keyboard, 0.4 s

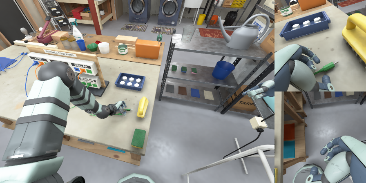R 397 330 271, -81 58 -6, 47 72 51, 20, tips 14 17 90, 14 62 91, 5 37 63, -8 34 55. L -74 653 406, 54 84 1, 3 -1 -100, 20, tips 14 -17 90, 14 -62 91, 5 -37 62, -8 -34 55. Base. Head 10 49. Camera 678, 0 75 66, 100 0 0

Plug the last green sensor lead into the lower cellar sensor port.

L> d1 f2 w3 x6 thumb 0 -4 0 index 0 3 0
